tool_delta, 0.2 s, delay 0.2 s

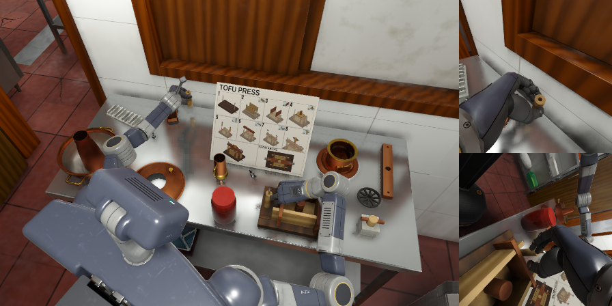R 176 1034 591, -9 91 41, -99 -4 -12, 21, tips 15 29 124, 24 65 126, 7 65 125, -10 41 65, -21 39 59. L -216 1056 1170, 53 68 50, 69 0 -72, 18, tips 15 -30 125, 24 -63 125, 6 -63 125, -10 -43 57, -22 -42 51. Base. Camera 1179, -1 79 61, 100 2 0

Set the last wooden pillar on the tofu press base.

R499502500500500500501t500500500i500500500m500500500r500500500l500500499 L499498500500500500485t501491498i499504500m500503499r500500500l500500500 B507476515
